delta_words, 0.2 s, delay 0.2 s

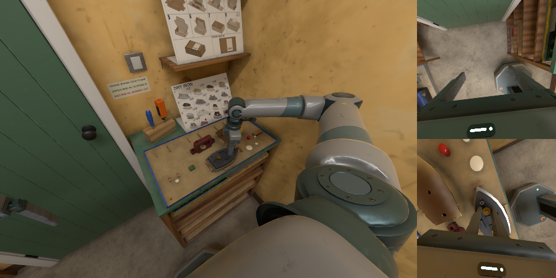R 113 562 485, 0 100 0, 4 0 -100, 28. L -533 479 89, 0 100 0, 83 0 56, 128. Base. Head -34 44. Camera 621, 0 70 71, 100 0 0

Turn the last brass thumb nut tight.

R right 2 near 3 ccw 61 L right 0 B500500500
